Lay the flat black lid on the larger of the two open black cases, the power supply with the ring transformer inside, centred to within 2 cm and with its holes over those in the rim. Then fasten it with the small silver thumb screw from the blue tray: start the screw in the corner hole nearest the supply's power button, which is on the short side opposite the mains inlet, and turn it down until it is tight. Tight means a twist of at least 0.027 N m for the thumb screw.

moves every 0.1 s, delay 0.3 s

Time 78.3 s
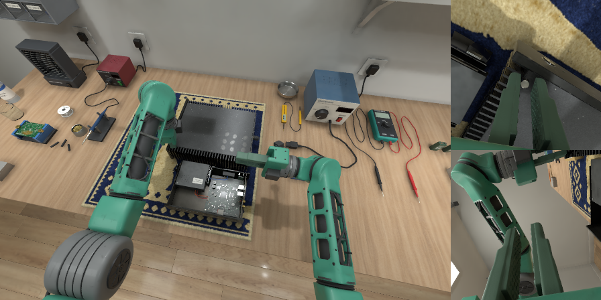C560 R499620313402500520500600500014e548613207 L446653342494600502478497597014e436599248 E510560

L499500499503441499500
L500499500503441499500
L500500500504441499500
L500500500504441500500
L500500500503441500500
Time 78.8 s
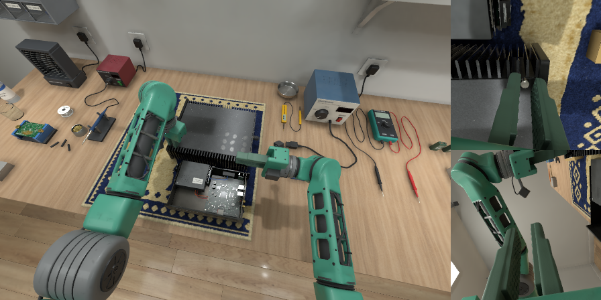C560 R499620313402500520500600500014e548613207 L446653342493600501406493533014e436595247 E510560

L500500500503440499500
L500500500504440499500
L500500500504441499500
L501500500504441499500
L500499500504440499500
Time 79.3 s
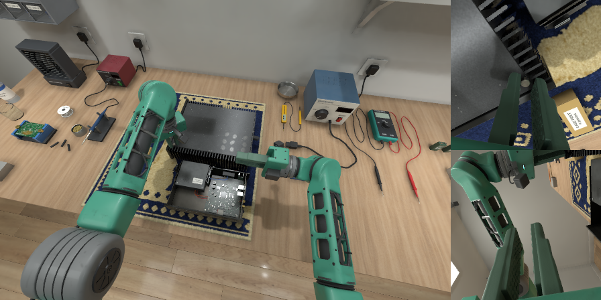C560 R499620313402500520500600500014e548613207 L446653342494600501422495437014e436590248 E510560

L500500500503444500500
L500501500502463500500
hold
L500499500500497500500
Le499524499
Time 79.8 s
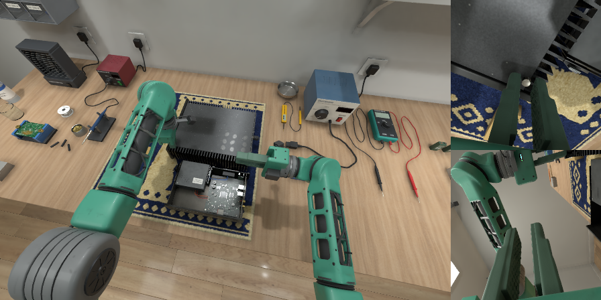C560 R499620313402500520500600500014e548613207 L446653341494600501508501400014e436586248 E510560

L500500500
hold
L500501500
Re500499500 L500503500e500507499
L500503500500500500486e499507499
Le500505499
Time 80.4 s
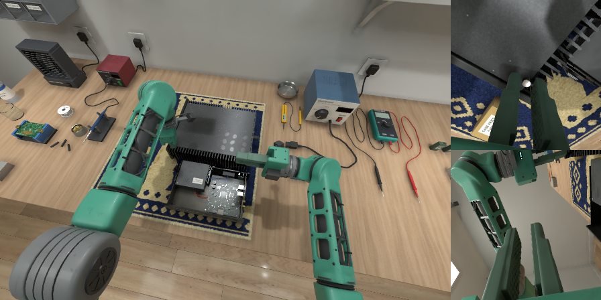C560 R499620313402500520500600500014e548613207 L446653342494600500515501401014e436586248 E510560

hold
hold
hold
hold
hold
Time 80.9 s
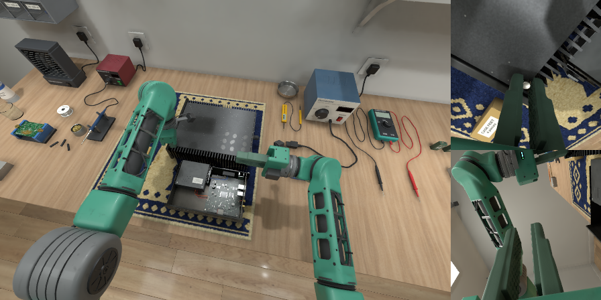C560 R499619313402500520500600500014e548612207 L446653341494600500515501401009e436587248 E510560

hold
L500500500499512500500
L500500500498534500500
L500500500497551500500
L500500500497557500500
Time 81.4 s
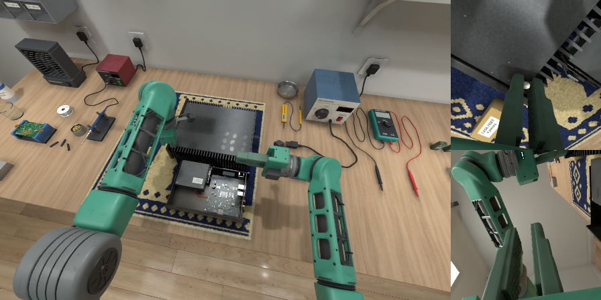C560 R499619313402500520500600500014e548612207 L446653341494600500514501401008e436587248 E510560

L499500500496559501500
L499500500496559501500
L499500500496559501500
L499500500496559501500
L499500500496560501500
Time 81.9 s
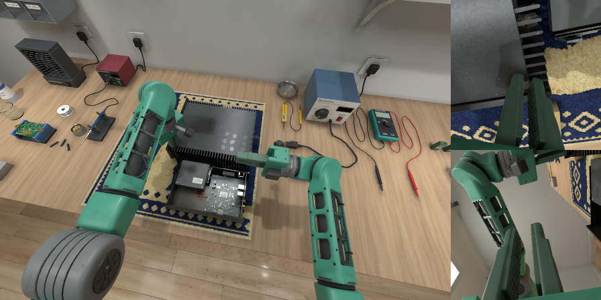C560 R499619313402500520500600500014e548612207 L446653342494600501433496426008e436591248 E510560

L499500500497559501500
L499500500497559501500
L499500500497559501500
L499500500497551502500
L499500500498536501500
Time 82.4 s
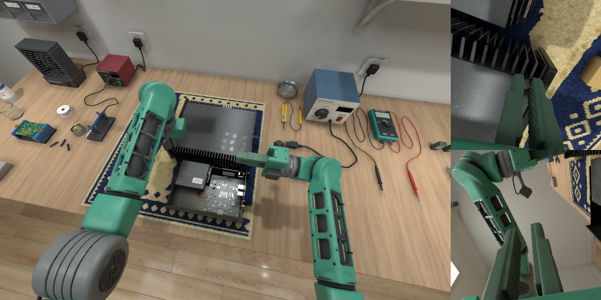C560 R499619313402500520500600500014e548612207 L447653342494600501402494517008e436594248 E510560

L499500500498525501500
L499500500498520501500
L499500500499520501500
L499500500499519500500
L499500500498527500500
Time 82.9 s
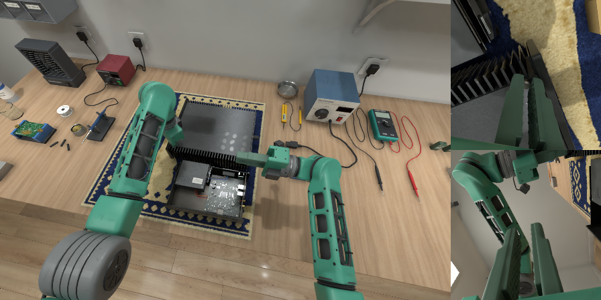C560 R499619313402500520500600500014e548612207 L447653342494600501436495576008e436597247 E510560

L499500500497542501500
L499500500497553501500
L499500500497558501500
L499500500497559501500
L499500500497559501500
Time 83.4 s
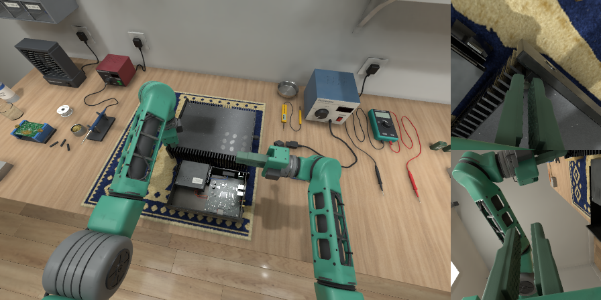C560 R499619313402500520500600500014e548612207 L447653342494600501482498598008e436599248 E510560

L499500500497559501500
L499500500497560501500
L499500500496559501500
L499500500496559501500
L499500501496559501500
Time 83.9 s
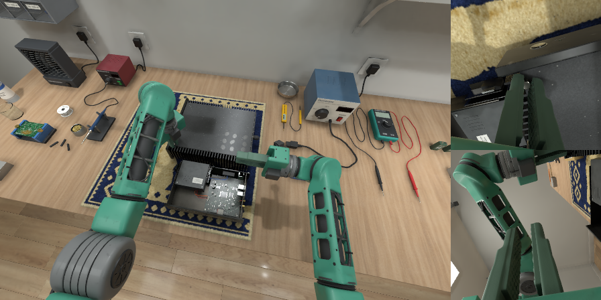C560 R499619313402500520500600500014e548612207 L447653341495600502573503568008e436603248 E510560

L499499501497559501500
L499499501498547501510
L499499501499526501507
hold
hold
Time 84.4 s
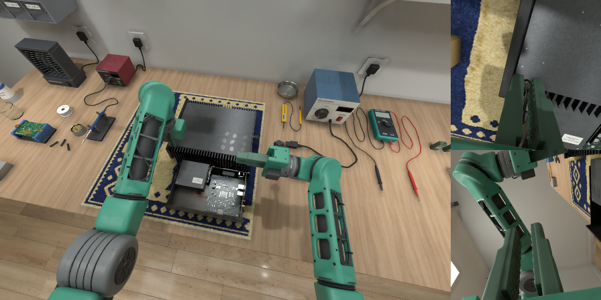C560 R499619313402500520500600500014e548612207 L447653341495600501597505475008e436605249 E510560

hold
hold
L501500499501487499500
L501498500502466499500
L500497500503449499500
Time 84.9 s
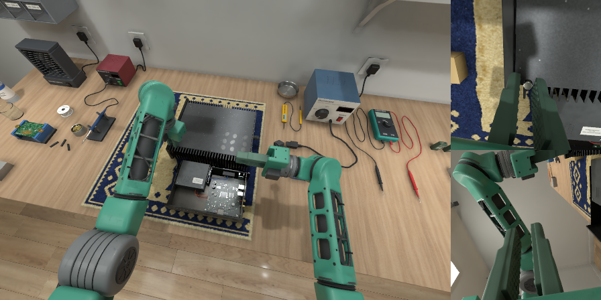C560 R499619313402500520500600500014e548612207 L446653342494600501592506462015e436606249 E510560

L500498500503442500500
L500500500503441500500
L500500500503441499500
L500499500504441499500
L500500500504440499500
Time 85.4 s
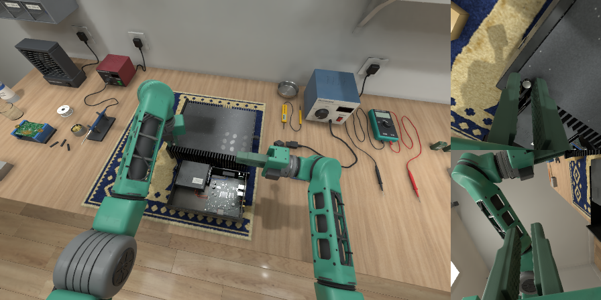C560 R499619313402500520500600500014e548612207 L446652342494600501596505529015e436604248 E510560

L500501500503441500500
L500500500503441500500
L500499500504441499500
L500500500504441499500
L500501500503440499500
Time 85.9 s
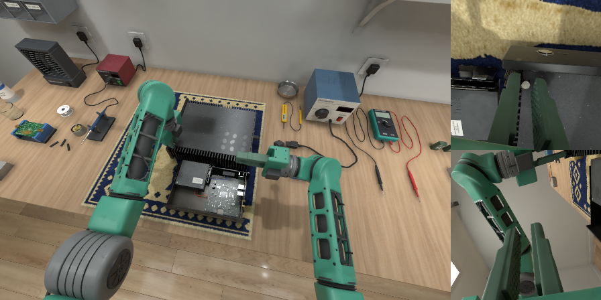C560 R499619313402500520500600500014e548612207 L446653342494600501526500597015e436600248 E510560

L500499501503441499500
L500499500504441500500
L499500499504441500500
L500501499503440499500
L500500500503441499500
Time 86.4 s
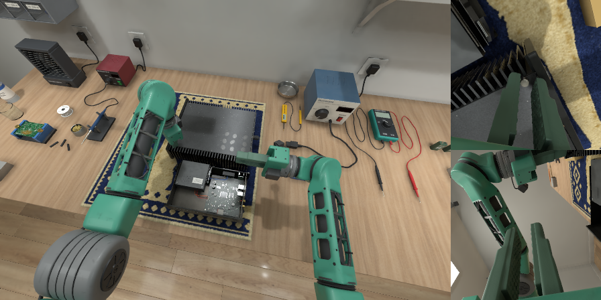C560 R499619313402500520500600500014e548612207 L446652342494600501432495573015e436595248 E510560

L500499501504441499500
L500500500504441500500
L500500500504440499500
L500500500503441499500
L500499500503441499500
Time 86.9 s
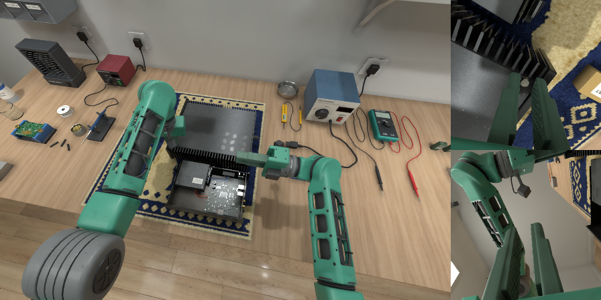C560 R499619313402500520500600500014e548612207 L446652342493600501402494481015e436591247 E510560

L500500500503441499500
L500500500504440500500
L500501500504440500500
L501500500503452499500
L501500500502474499500
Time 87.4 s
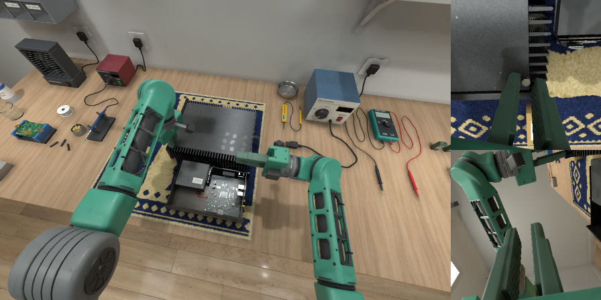C560 R499619313402500520500600500014e548612207 L446652342494600500464498407015e436586248 E510560

hold
Le501523501
hold
hold
Re500499500 L499502500e500505501
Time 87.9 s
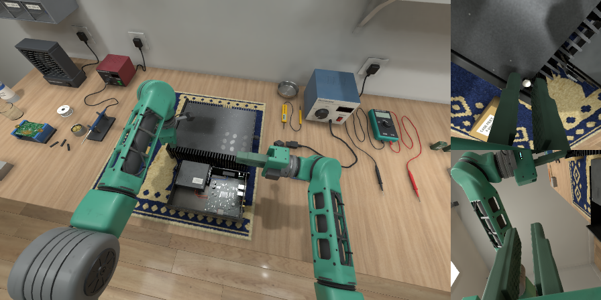C560 R499619313402500520500600500014e548612207 L447652342494600501517502401015e436586248 E510560

L499503500499500500485e500507501
hold
L500500500500500500500
hold
hold
hold
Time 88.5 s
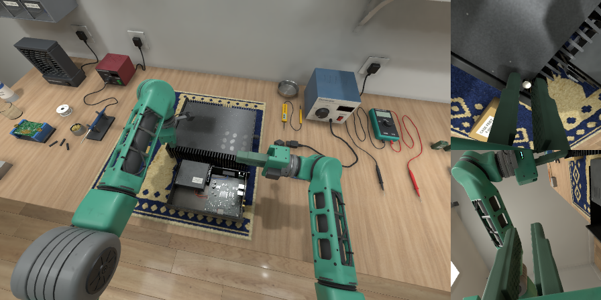C560 R499618313402500520500600500014e548611207 L446652342494600500517501401014e436587248 E510560

hold
hold
L500500500500504500500
L500500500499523500500
L500500500497545501500
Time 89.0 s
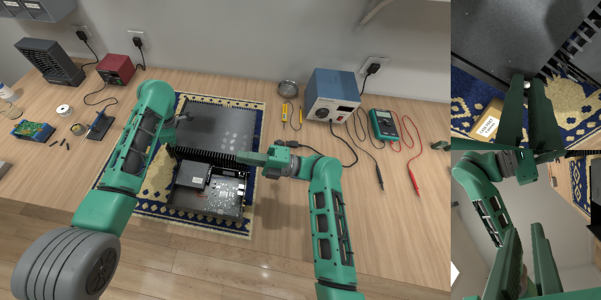C560 R499618313402500520500600500014e548611207 L446652341494600500517501401008e436587248 E510560

L500500500496558501500
L500500500496561501500
L500500500496562500500
L500500500496561501500
L500500499496561501500
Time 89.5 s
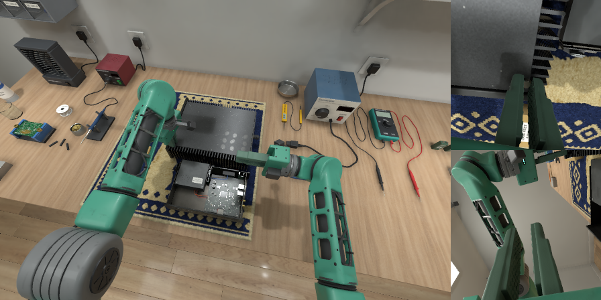C560 R499618313402500520500600500014e548611207 L446652342494600500458498409008e436589248 E510560

L499500499496562501500
L499500499496562501500
L499500499496562501500
L499500499496561501500
L499500499496562501500
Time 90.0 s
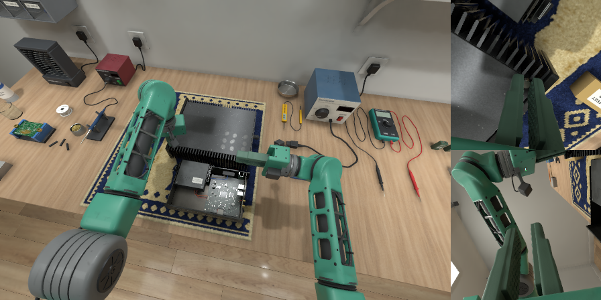C560 R499618313402500520500600500014e548611207 L446652342494600501401494491008e436593247 E510560

L498500499496561501500
L498500499496562502500
L498500500496561502500
L498500500496558502500
L498500500497546501500
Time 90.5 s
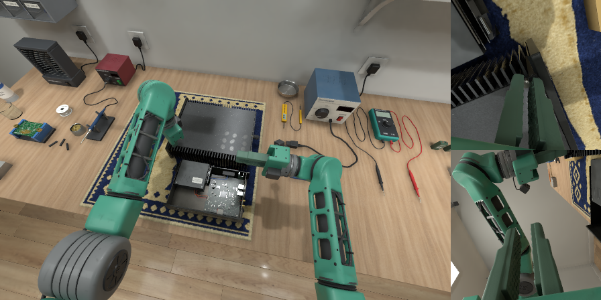C560 R499618313402500520500600500014e548612207 L447652342494600502443495582008e436597247 E510560

L498500500498531500500
L498500500499522500500
L498500500499520501500
L498500500499520501500
L498500501499523501500
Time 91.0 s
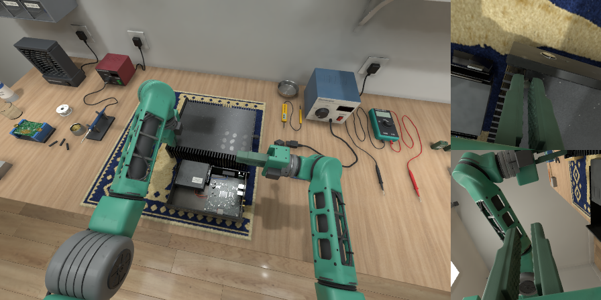C560 R499618313402500520500600500014e548611207 L447652342495600502518499598008e436600248 E510560

L498500501498536501500
L498500501497550501500
L498500501496559501500
L498500501497557501500
L498500501498538501500
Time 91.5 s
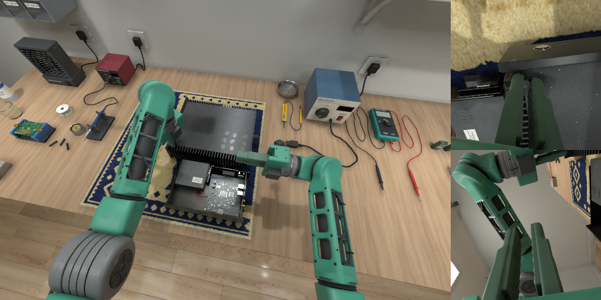C560 R499618313402500520500600500014e548611207 L447652341494600502561502579008e436602248 E510560

hold
hold
L499500500500500500500
hold
L499500500500504500500
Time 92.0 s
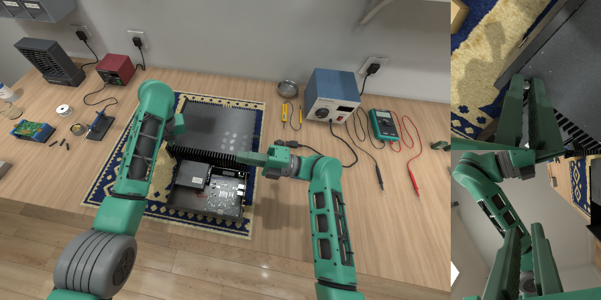C560 R499618313402500520500600500014e548611207 L447652342495600501596505526008e436604248 E510560

L499500500499511500500
L499500500499518500500
L499500500499520501500
L499500500499516501500
L499500500499509501500
hold
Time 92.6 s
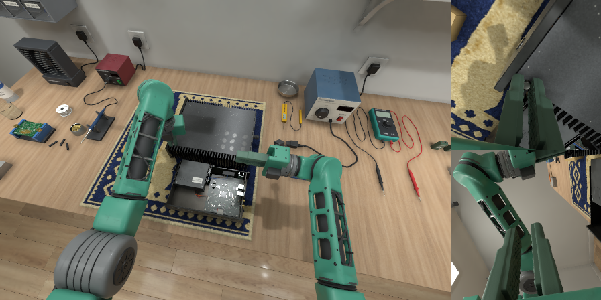C560 R499618313402500520500600500014e548611207 L447652342495600501599505514008e436604248 E510560

hold
L499500499500508500500
L499500499499516500500
L499500499499520500500
L499500500498519501500
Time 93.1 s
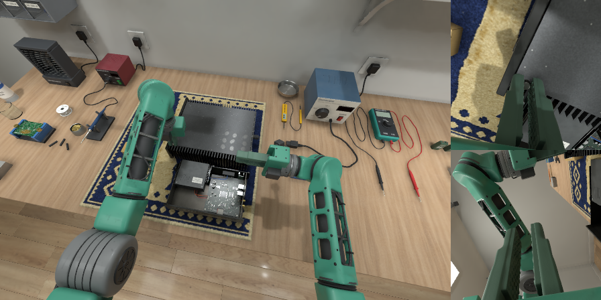C560 R499618313402500520500600500014e548611207 L447652342495600501600505499008e436604249 E510560

L499500500499513501500
hold
hold
hold
L499500500500503500510
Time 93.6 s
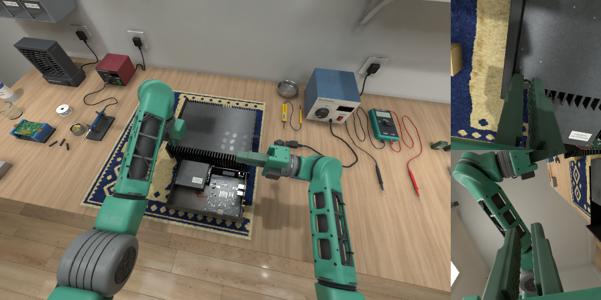C560 R499618313402500520500600500014e548611207 L447652342495600501596505472008e436605249 E510560

L499500500500505500500
L499500500500505500500
hold
L500496500
L500491500
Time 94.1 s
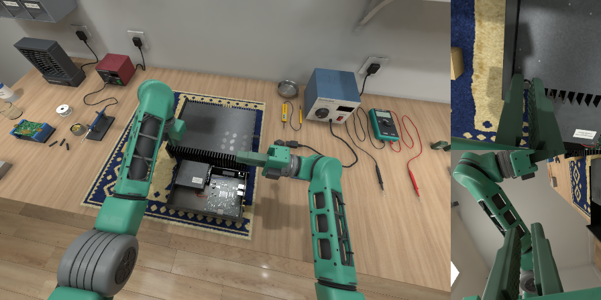C560 R499618313402500520500600500014e548611207 L447652342495600501594505468008e436605249 E510560

L500483499
L498477498
L495470493
L492467487
L487466479
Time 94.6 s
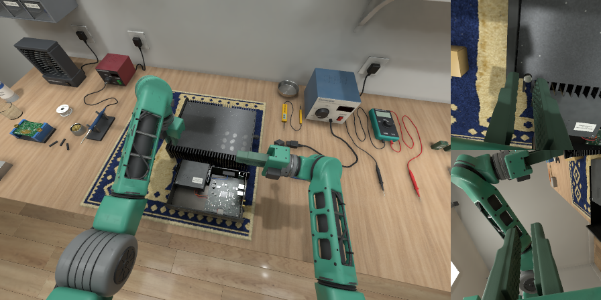C560 R499618313402500520500600500014e548611207 L446648341495600501594505466018e436604249 E510560

L483468474
L481471473e492484478
Re500501500 L483475475e493481479
L487480481
L492490487
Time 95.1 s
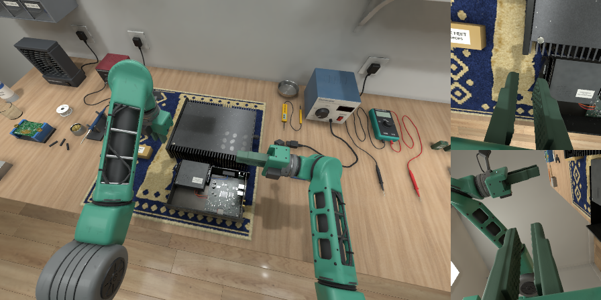C560 R499618313402500519500600500014e548611207 L440632333495600502594505466018e434600244 E510560

L496494494
hold
hold
hold
hold
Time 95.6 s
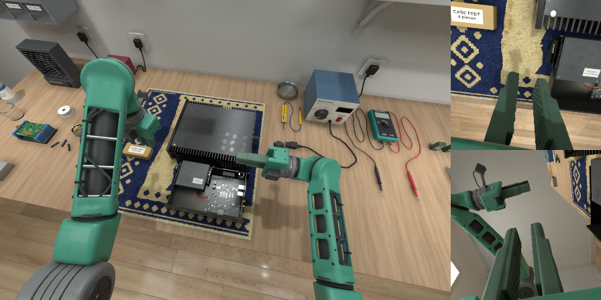C560 R504618312402500518500600500014e554611206 L440625324495600502594505467018e437595234 E510560

hold
hold
hold
hold
hold
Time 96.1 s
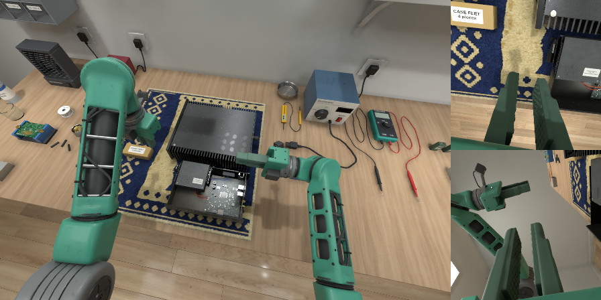C560 R504618312402500518500600500014e554611206 L440625324495600501594505467018e437595235 E510560

hold
hold
hold
hold
hold
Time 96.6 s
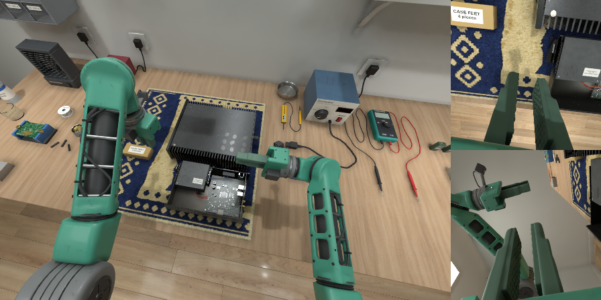C560 R504618312402500518500600500014e554611206 L440625324495600501594505467018e437595235 E510560

done
